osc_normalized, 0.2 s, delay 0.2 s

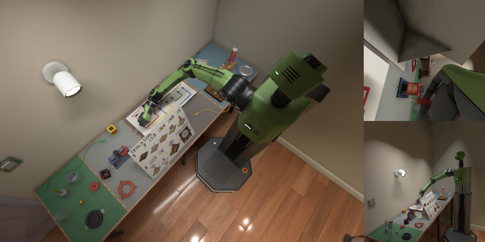R 415 -556 128, 74 -36 -57, 52 84 14, 0, tips 18 36 106, 19 55 107, 7 45 63, -10 43 56. Base. Camera 586 8 1238, -31 -30 -90, -71 70 1

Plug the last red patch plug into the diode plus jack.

[-0.012, -0.092, -0.113, -0.108, 0.023, -0.127, 1.00, 0.000, 0.000, 0.000, 0.000, 0.000, 0.000, 0.000, 0.000, 0.000, 0.000, 0.000, 0.000, 0.000, 0.000, 0.000]
